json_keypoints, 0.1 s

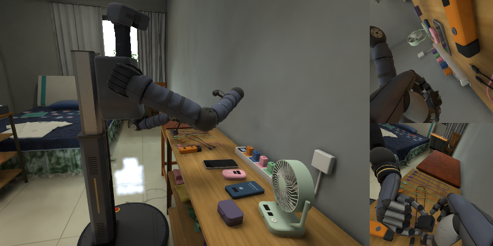R 518 3 151, -29 0 -96, 0 100 0, 28, tips 15 17 124, 15 76 125, 7 44 74, -10 40 66, -21 39 60. L 496 0 132, 98 0 -17, 0 100 0, 16, tips 15 -25 124, 15 -68 125, 7 -45 63, -10 -43 56, -22 -42 51. Base. Camera 139 -950 442, 21 94 -28, 98 -21 3
{"right": {"points": [553.4, 3.5, 265.9, 518.3, -21.1, 151.2, 518.4, 27.1, 151.0], "thumb": [14.6, 17.0, 124.0], "index": [15.2, 76.4, 125.2], "middle": [6.7, 43.9, 73.7], "ring": [-9.7, 40.0, 66.3], "little": [-21.5, 39.1, 59.9]}, "left": {"points": [378.1, 0.7, 152.9, 496.3, 18.5, 132.1, 496.2, -17.9, 132.1], "thumb": [15.3, -24.6, 124.1], "index": [15.0, -67.5, 125.2], "middle": [6.5, -44.6, 63.1], "ring": [-10.2, -43.2, 55.6], "little": [-22.1, -42.0, 50.7]}, "base": [0.0, 0.0, 0.000]}

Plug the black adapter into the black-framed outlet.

{"right": {"points": [553.5, 3.5, 265.7, 518.5, -19.5, 151.0, 518.6, 25.5, 150.8], "thumb": [14.6, 21.0, 124.0], "index": [15.2, 72.4, 125.2], "middle": [6.6, 43.9, 73.8], "ring": [-9.8, 40.0, 66.4], "little": [-21.0, 39.1, 59.7]}, "left": {"points": [378.3, 0.9, 153.1, 496.5, 10.9, 132.3, 496.4, -10.1, 132.4], "thumb": [17.2, -47.9, 117.2], "index": [18.4, -45.5, 118.2], "middle": [6.5, -44.6, 63.0], "ring": [-10.3, -43.5, 55.4], "little": [-21.7, -42.0, 50.6]}, "base": [-0.1, 0.0, 0.000]}
